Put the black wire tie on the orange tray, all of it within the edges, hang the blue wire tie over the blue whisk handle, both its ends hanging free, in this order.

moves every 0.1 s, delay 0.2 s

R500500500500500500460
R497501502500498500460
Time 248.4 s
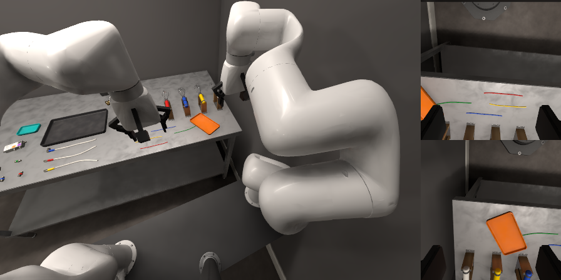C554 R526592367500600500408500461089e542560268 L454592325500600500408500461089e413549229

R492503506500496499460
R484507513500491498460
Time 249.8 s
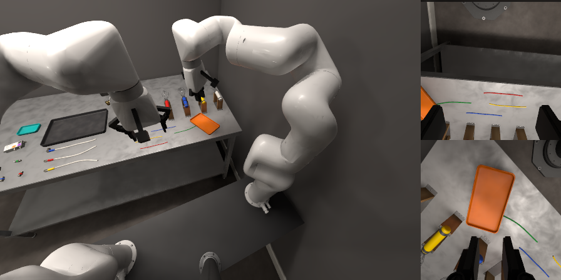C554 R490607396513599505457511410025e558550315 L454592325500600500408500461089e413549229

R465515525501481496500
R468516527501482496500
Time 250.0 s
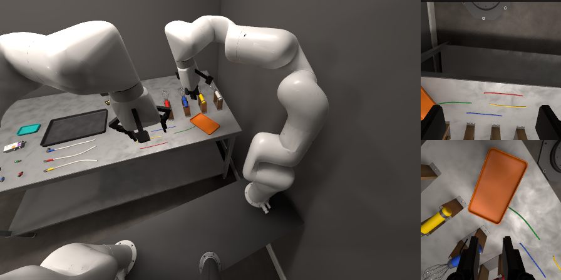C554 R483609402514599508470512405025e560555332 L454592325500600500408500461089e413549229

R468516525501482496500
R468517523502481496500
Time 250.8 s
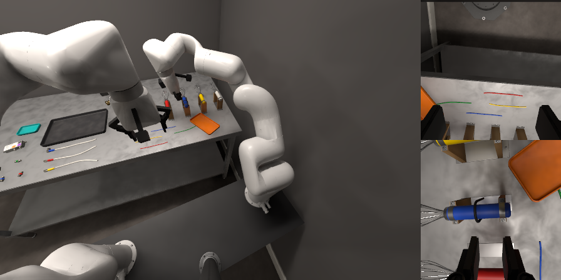C554 R458626422519597518524513404025e535577353 L454592325500600500408500461089e413549229

hold
hold
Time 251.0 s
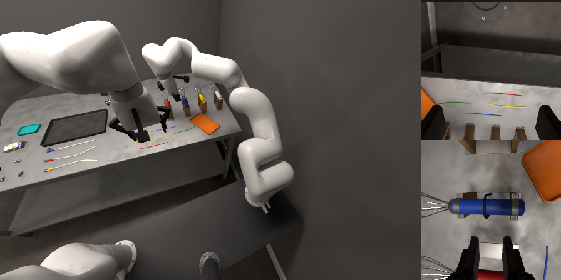C554 R455629424519596520531514406025e532580354 L454592325500600500408500461089e413549229

R500499500501500500500
R500500500
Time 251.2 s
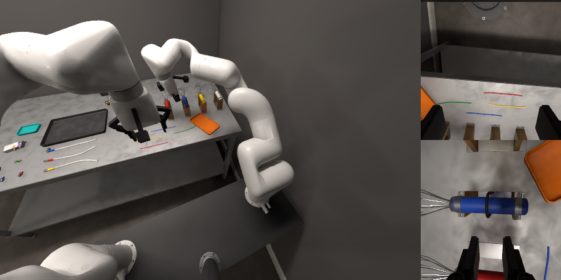C554 R455629424519596520532513406025e531581354 L454592325500600500408500461089e413549229

R501503501
R502507504500501500500e504503505
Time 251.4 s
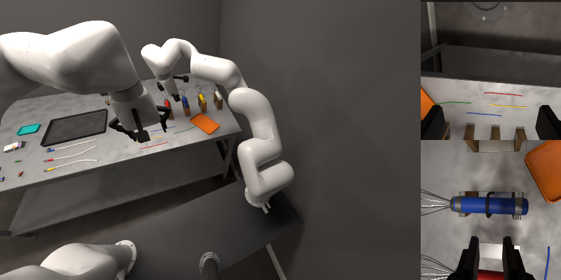C554 R455629424519596520532514406025e532581354 L454592325500600500408500461089e413549229

R503514505
R504519506500502500500
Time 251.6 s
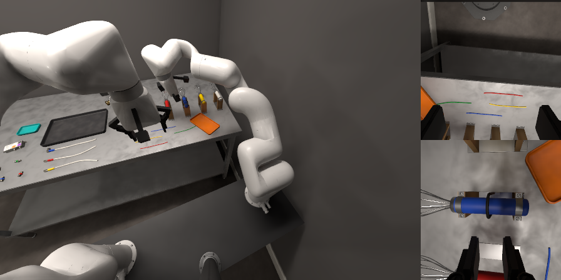C554 R455630424519596521531514406025e532581354 L454592325500600500408500461089e413549229

R505519506
R505520505
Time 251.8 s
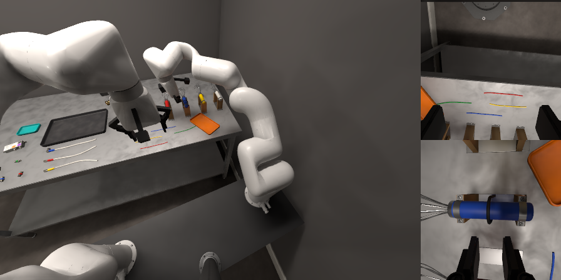C554 R456634425519596520531514406025e533582356 L454592325500600500408500461089e413549229

R504519503
R502514503
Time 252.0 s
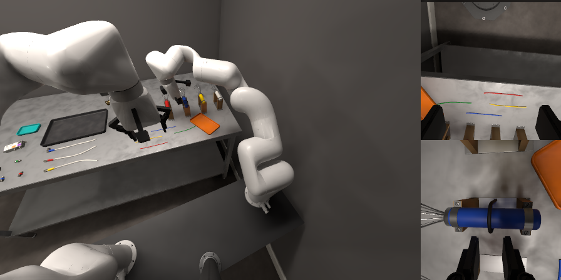C554 R457638427519596520529514405025e534582357 L454592325500600500408500461089e413549229

R501509502
hold
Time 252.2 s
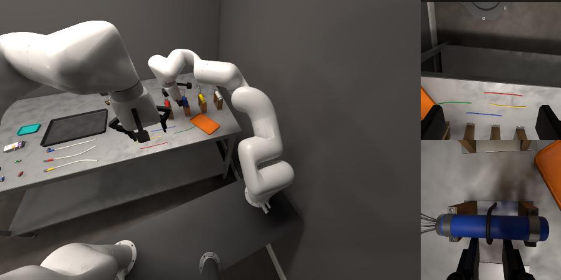C554 R458642427520596520529514405025e535583358 L454592325500600500408500461089e413549229

hold
R500499500500500500475
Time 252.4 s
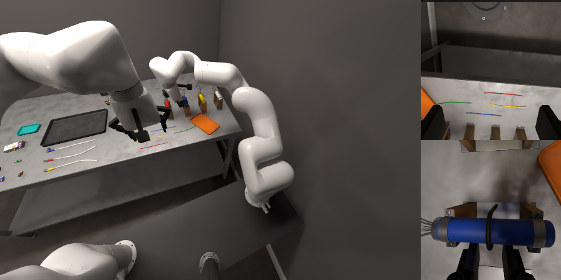C554 R458643428519596520530514406025e535583358 L454592325500600500408500461089e413549229

hold
R500500500
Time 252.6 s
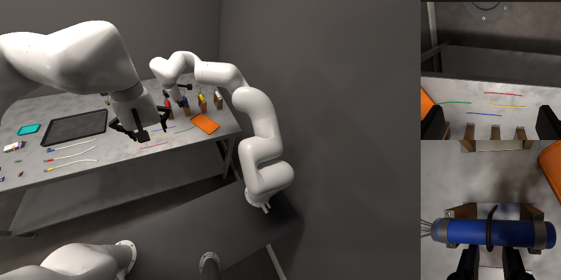C554 R458643428519596520529514405025e536583358 L454592325500600500408500461089e413549229

hold
hold
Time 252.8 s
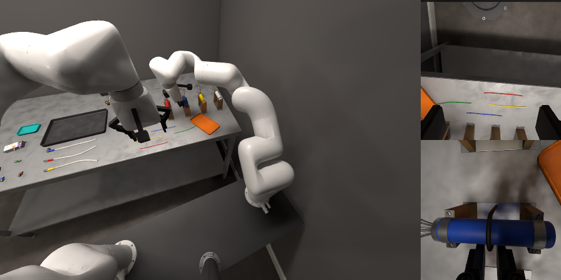C554 R458643428519596520529514405004e536583358 L454592325500600500408500461089e413549229

hold
R501493499
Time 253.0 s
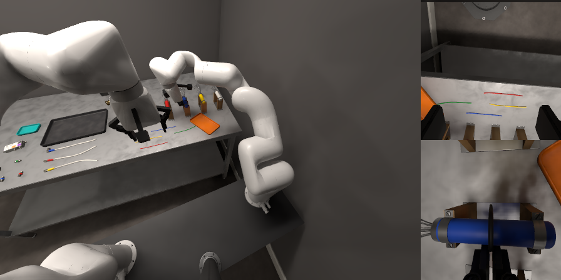C554 R458643428519596520529514405003e536583358 L454592325500600500408500461089e413549229

R501485498
R500471497
R502460496
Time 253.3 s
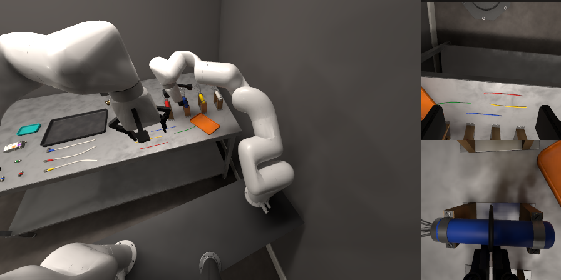C554 R458642428520596520530514405003e536583358 L454592325500600500408500461089e413549229

R504456493e498491492
R505463489498499499500e498493494
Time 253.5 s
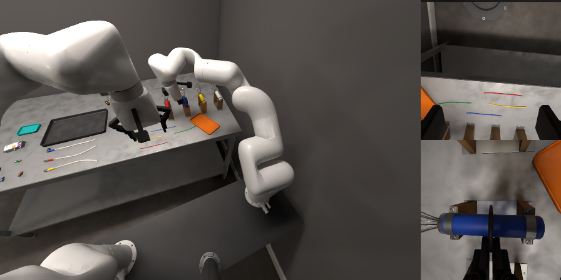C554 R458638427519596520530514406003e535582357 L454592325500600500408500461089e413549229

R511475487494496496500
R514485481490493493500
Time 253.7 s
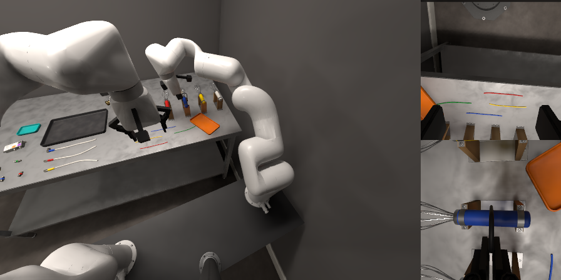C554 R459627425518596521530515406003e535579355 L454592325500600500408500461089e413549229

R518496478488491491500
R521501476487490490500
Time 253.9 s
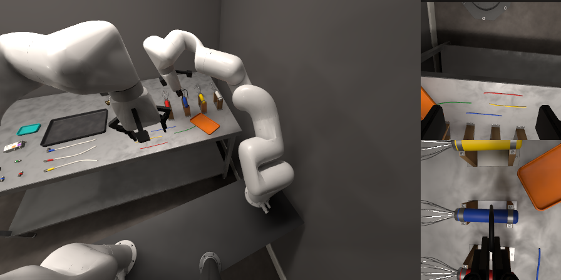C554 R461621423520596518532511406003e535578353 L454592325500600500408500461089e413549229

R522503477486490490500
R520507477486490490500
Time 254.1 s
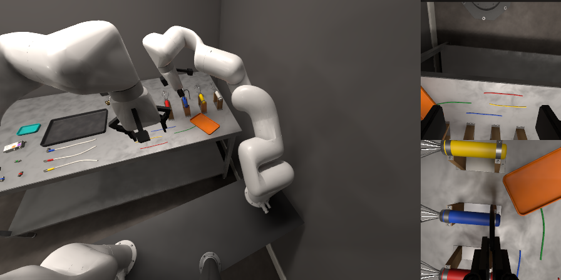C554 R465620418525596511539501408003e534578353 L454592325500600500408500461089e413549229

R519513478486490490500
R519517479486490490500
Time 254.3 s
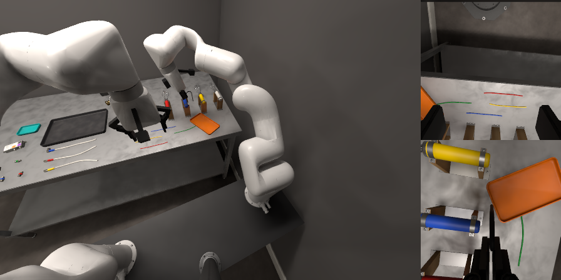C554 R469620413531595505546489412003e534577353 L454592325500600500408500461089e413549229

R518520481486490490500e501508507
R517521482486490491500e501509508
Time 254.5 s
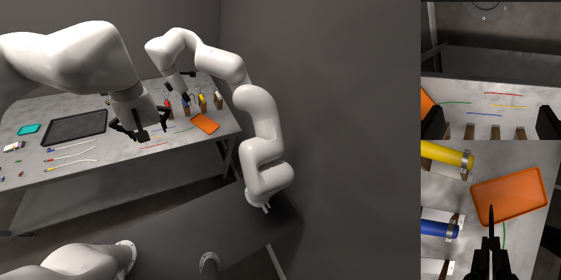C554 R473622408538593498551477417003e535577353 L454592325500600500408500461089e413549229

R516522482486490491500e500508507
R516522481487490491500e500508506
